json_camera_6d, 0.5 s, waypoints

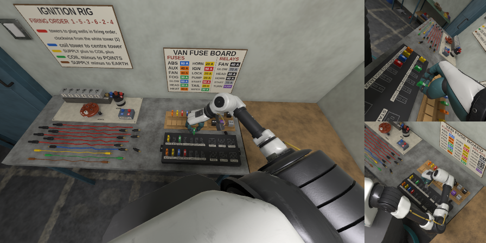R 61 43 724, 0 57 82, -100 -4 3, 4, tips 15 37 124, 23 56 125, 6 56 125, -10 42 56, -22 41 51. Base. Head -25 55. Camera 720, 0 -57 -82
{"arm": {"position": [0.061, 0.043, 0.724], "rotation": [-0.053, 0.817, -0.574, -0.999, -0.045, 0.029], "gripper": 0.004, "thumb": [0.015, 0.037, 0.124], "index": [0.023, 0.056, 0.125], "middle": [0.006, 0.056, 0.125], "ring": [-0.010, 0.042, 0.056], "little": [-0.022, 0.041, 0.051]}, "base": [0.000, 0.000, 0.000], "head": [-0.437, 0.961]}

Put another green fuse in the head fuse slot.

{"arm": {"position": [0.046, 0.077, 0.730], "rotation": [-0.044, 0.819, -0.572, -0.999, -0.036, 0.024], "gripper": 0.000, "thumb": [0.017, 0.056, 0.116], "index": [0.022, 0.047, 0.122], "middle": [0.005, 0.047, 0.120], "ring": [-0.010, 0.042, 0.056], "little": [-0.021, 0.041, 0.051]}, "base": [0.000, 0.000, 0.000], "head": [-0.441, 0.958]}
